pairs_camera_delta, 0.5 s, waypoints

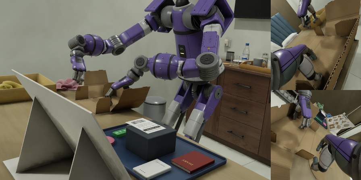R -282 -26 1404, -20 96 18, 40 25 -88, 13, tips 17 27 106, 18 67 107, 6 43 75, -10 40 66. L -79 61 1354, -5 97 25, 100 3 8, 56, tips 15 -14 124, 21 -83 125, 4 -86 125, -12 -88 121. Base. Camera 417, 4 -97 -25

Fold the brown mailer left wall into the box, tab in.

R: position x=-3 y=+35 z=+8 rotation rx=+0.1 ry=+0.3 rz=-0.1 grip=-7 thumb thumb_x=+1 thumb_y=+5 thumb_z=+1 index index_x=+0 index_y=-5 index_z=+1 middle middle_x=-1 middle_y=+0 middle_z=+0 ring ring_x=+0 ring_y=+0 ring_z=+0 | L: position x=+3 y=+11 z=+2 rotation rx=-0.2 ry=+0.0 rz=-0.6 grip=+8 thumb thumb_x=+0 thumb_y=+6 thumb_z=+1 index index_x=+0 index_y=-4 index_z=+0 middle middle_x=+0 middle_y=+0 middle_z=+0 ring ring_x=-1 ring_y=+0 ring_z=+0 | base forward=+0 left=+0 turn_left=+0.0
